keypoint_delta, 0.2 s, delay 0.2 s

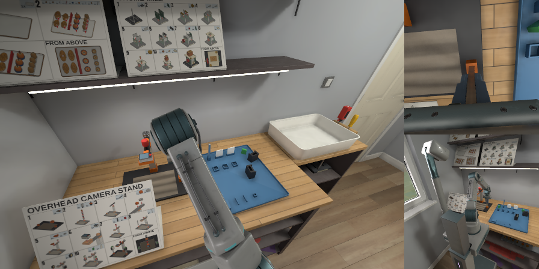R -124 666 587, 0 100 0, 96 0 28, 11. Base. Camera 775, 0 59 81, 100 0 0

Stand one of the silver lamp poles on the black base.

R500510500511501503489501497 B500500500
